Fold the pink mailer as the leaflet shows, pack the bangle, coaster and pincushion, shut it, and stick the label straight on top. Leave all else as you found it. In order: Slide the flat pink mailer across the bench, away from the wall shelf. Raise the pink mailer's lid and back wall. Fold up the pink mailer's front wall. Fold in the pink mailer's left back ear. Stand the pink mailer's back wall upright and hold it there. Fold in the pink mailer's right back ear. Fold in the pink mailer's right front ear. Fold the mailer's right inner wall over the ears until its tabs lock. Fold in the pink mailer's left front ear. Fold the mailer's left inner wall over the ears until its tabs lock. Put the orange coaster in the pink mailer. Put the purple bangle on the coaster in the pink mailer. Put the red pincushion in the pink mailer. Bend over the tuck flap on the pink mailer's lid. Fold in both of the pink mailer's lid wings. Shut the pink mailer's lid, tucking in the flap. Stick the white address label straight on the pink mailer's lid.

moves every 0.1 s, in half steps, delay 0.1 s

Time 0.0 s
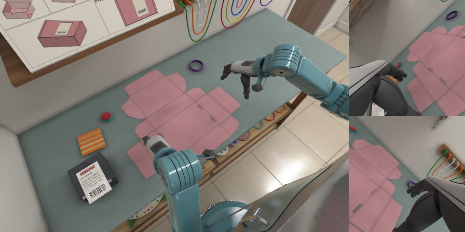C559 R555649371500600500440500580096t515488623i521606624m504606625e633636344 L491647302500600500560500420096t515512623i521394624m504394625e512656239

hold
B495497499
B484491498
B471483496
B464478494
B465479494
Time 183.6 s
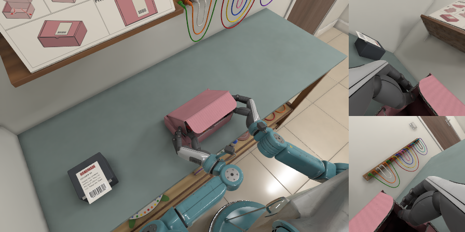C559 R549662364412512547547500588001t515538624i522553625m504554626e643679294 L507662332479513597598500521000t516460624i521445627m503445626e488659246

R496506501498498498500t500499500i501502500m500502500
Rt500498500i501502500m500503500 Lt500480492i499517493m501506497
Rt500494500i500506500m500508500
Rt500486500i499513500m500514500
Rt500481499i498519499m500516499
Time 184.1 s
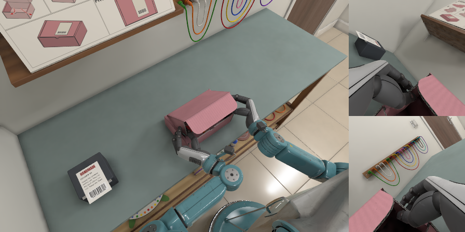C559 R549663364412514545546500589008t515535624i524558625m504559626e643679295 L507662332479513597598500521000t516460624i523445627m504445625e488659246

Rt500479499i498519500m500517499 Lt500479491
Rt500482500i499518500m500517500
Rt500487500i499514500m500515500
Ri500509500 L502506500498502500500
Rt500497500i500504500
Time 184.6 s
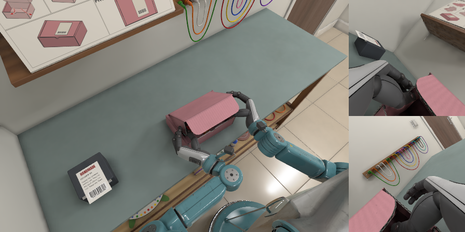C559 R549663364412514545546500589060t515509624i521584625m504584625e643679295 L507663332480513597598500521000t517460624i523446626m504445625e488659246

hold
L500504500
hold
hold
Lt500480491m500504498
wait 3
R502500500
R508498497500494500500
R515494492500490500500
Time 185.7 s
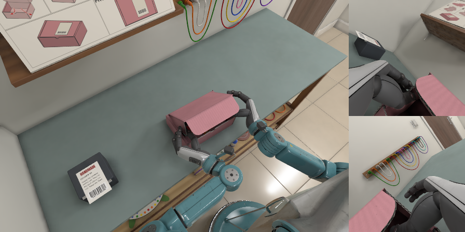C559 R549663364412514545545500589067t515506624i521588625m504588625e643679295 L507663332480514597598500521000t517460624i523446626m504445625e488659246

R525494476 Li496517492
R531496463
R533498461500498498500
R532496471500496498500e543498492 Lt501479491i501515494m501504499
R534490495501490494500
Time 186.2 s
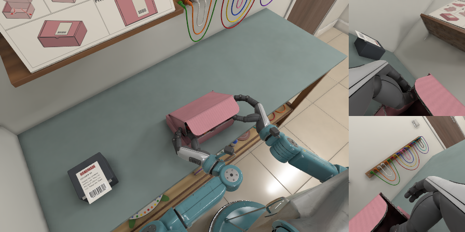C559 R556662356410514541541500591067t515506624i521588625m504588625e652680291 L507663332480513597598500521000t516460624i518446626m504445625e488659246

R535484519500484488500
R538478539501478482500
R539472545501472478500 Lt499479490i498516493
R526470541501470478500
R509468533501470476500
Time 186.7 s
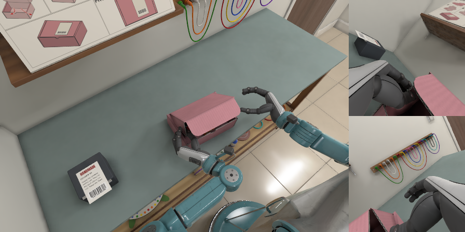C559 R566657363407527524523495597067t515506624i521588625m504588625e667675306 L507663332480514597598500520000t517459624i522446626m505445626e488659246

R485464522502466473500e523434618
R470458516502462469500
R462458514499458466500
R457456510499456466500
R456460504500460470500
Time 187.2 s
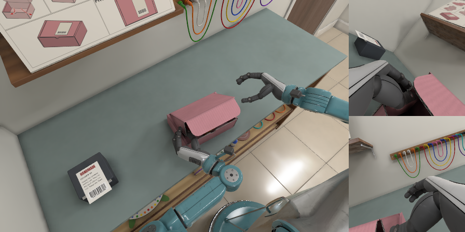C559 R560648367414551494489492599067t515506624i521588625m504588625e672657336 L507663332480514597598500520000t517459623i522446626m505445626e488659246

R455468496500466474500
R446480477501470478500
R436492463501472480500e430464534
R435500457501476482500e429472526
R444502460500482486500
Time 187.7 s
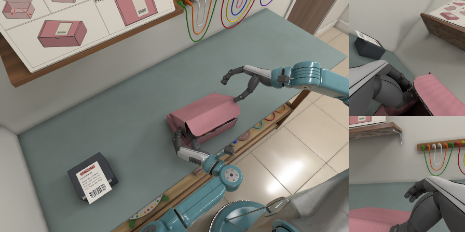C559 R547643361432568473460497592067t515506624i521588625m504588625e659642351 L507663332480514597598500520000t517459623i522446626m505445626e488659246

R463510471501488490500
R482514484499494494500
R495510495500498498500
hold
hold
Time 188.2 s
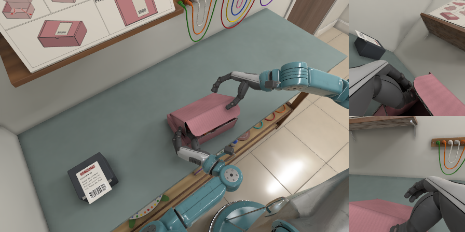C559 R541645356439573468453500588067t515506624i521588625m504588625e649640353 L507663332480514597598500520000t517459623i522446626m505445626e488659246

R505502489500506500500 Lt498485494i498511496m500503499
R511502478500514500500 Lt499496499i499503499m500501500
R512504474500516500500 Lt500501500i500499500m500499500
R513504476500516500500 L500502500500504500500t500501500i501499500m500499500
R510510482502512500500 L500500498500514500500t500502500i501498500m500498500
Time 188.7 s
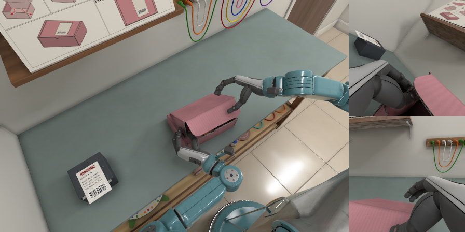C559 R543646352436572473461499592067t515506624i521588625m504588625e649642352 L507663332480514597598500520002t517461624i522444626m505444626e488659246

R506514489 L501498494500524500500i500498500m500497500
R503510495500502500500 L504496487500524500500t499507499i500492499m500493499
L509496480500518500500t499512500i500485499m500489499
Rm500499500 L518496469500510500500i499489499
L524498456t499507501i499494500
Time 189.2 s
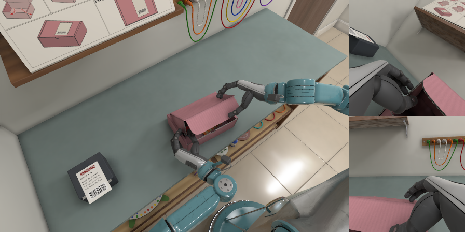C559 R544647350435572477465499594068t516505624i521588625m504589625e649645351 L509663329496514599600500504020t516469624i522434626m505435625e482654239

R500502500 L526496454i499500500
L522498458t499501500
Rt499501500 L515498476e501502494
Rt499501501m500498501 Lt500501500
hold
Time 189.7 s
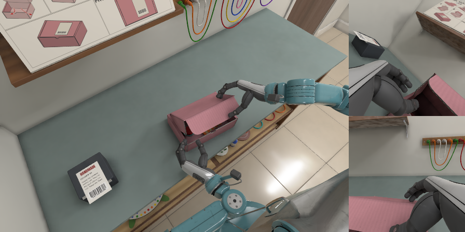C559 R544647350435573477465499594068t516505624i521588625m504589625e649645351 L514662320497514599600500503028t515474624i521431626m505432625e483654234

hold
Rt498501500
Rt499499500i500498501
Rt500503500i500495501
Rt500507500i500492500m500497499 L502502502
Rt500512499i500491499m500495499
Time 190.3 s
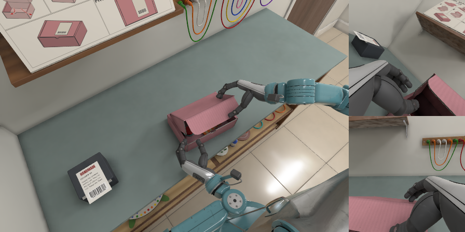C559 R544647350435573477465499594067t515506625i521586626m505588626e649645351 L514662320497514599600500503028t515475624i521431626m505432625e483654234

Rt500509499i500495499m500496499
Rt500503500m499495500
Rt500499500i500501500m499496500
Rt499497500i500502500m499497500
R498502500t500499500i500501501m500498500 L491498495500498500500
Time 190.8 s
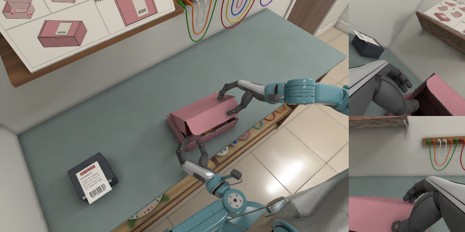C559 R544647350435573477465499594054t516513625i521579625m504586625e649645351 L514662320497514599600500503028t515475624i521431626m505432625e483655235

R496502503498500500500 L476496485500492500500
R496506503507502503500t500501500i500499500m500498500 L460494477500488500500
R502516498522502511500 L450492475502484500500
R505522493535500517500t500506499i500495499m500494499 L452492475502484500500
R507526491542500522500t499506500i500495500m500494500e540542466 L461494479500488500500
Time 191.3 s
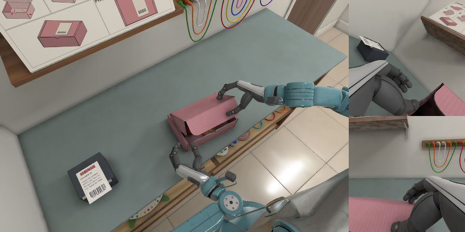C559 R543649350433572482466492594054t516512625i521579625m504584625e650647349 L507661316490514599599500511028t515475624i521431626m505432625e481651231

R505528493542500526500e543544460 L474496486500492500500
R505528495542500528500t498505500i500497500m500495500
R506528497543498530500t499505500i500497500m500495500 L498500498500498500500
R504526499541496532500t498505499i500496500m500495500
R504524497537494531500t498505499
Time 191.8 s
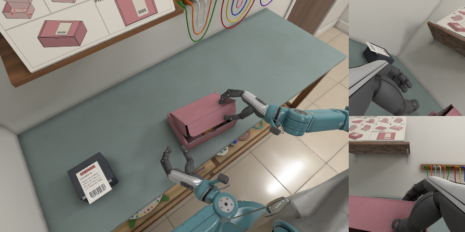C559 R544654350418557505472451583044t517517625i521573625m505579625e660658338 L501660313483513598599500517028t515475624i521431626m505432625e479648228

R504520499530494526500t498505499i500496499m500495499e519540439
R502518500523496521500m500495499e510534446
R502520498516496516500t497505499i500496499e504532447
R505524495512496510500t498506500i500496500
R505522493507498505500t498507499i500495499m500496499
